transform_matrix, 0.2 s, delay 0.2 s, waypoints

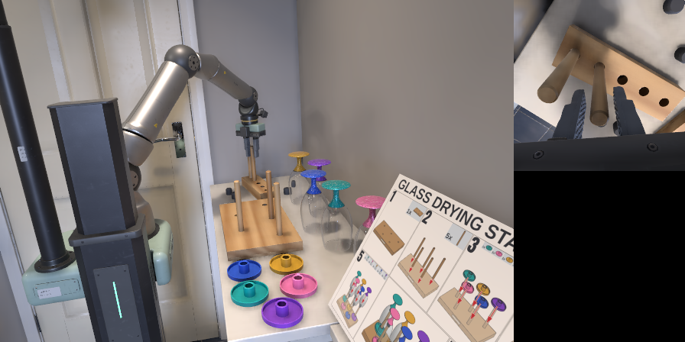R 470 -420 146, 0 0 -100, -72 -69 0, 29. Base. Camera -923 -211 489, 95 -15 -28, -18 -98 -8
matrix: 0.690 -0.724 0.000 0.470 -0.724 -0.690 -0.001 -0.420 0.001 0.001 -1.000 0.146; gripper: 0.029
base: 0.000 0.000 0.000

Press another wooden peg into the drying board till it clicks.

matrix: 0.697 -0.717 0.005 0.470 -0.717 -0.697 -0.005 -0.421 0.007 0.000 -1.000 0.151; gripper: 0.000
